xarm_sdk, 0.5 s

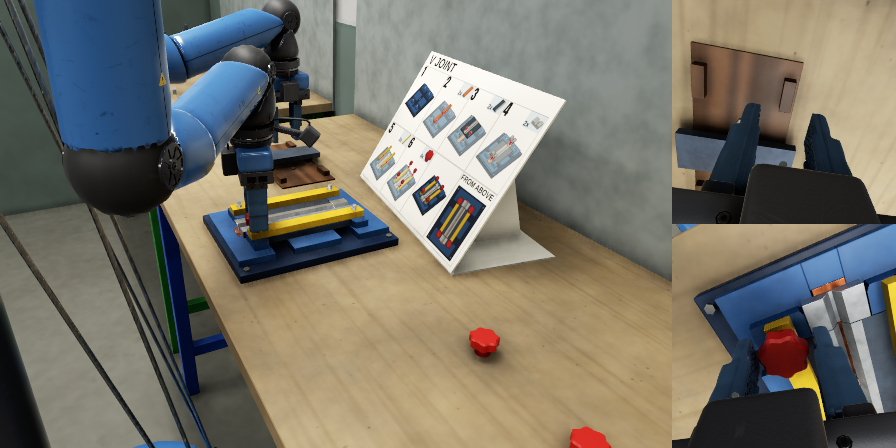R 295 -20 924, 0 0 -100, 37 93 0, 44. L 491 215 961, 0 0 -100, -99 17 0, 37. Base. Camera -58 -713 1303, 53 72 -45, 81 -59 1
right.set_servo_cartesian([295.2, -20.0, 924.0, 179.8, 0.0, 158.5])
right.set_gripper_position(395)
left.set_servo_cartesian([491.3, 215.2, 961.3, -180.0, 0.0, -99.7])
left.set_gripper_position(331)
base.move(0.0, 0.0, 0.0)

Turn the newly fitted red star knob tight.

right.set_servo_cartesian([294.9, -20.5, 923.9, 179.9, -0.1, 162.7])
right.set_gripper_position(219)
left.set_servo_cartesian([491.3, 215.2, 961.2, -180.0, 0.0, -99.7])
base.move(-0.1, 0.1, 0.0)
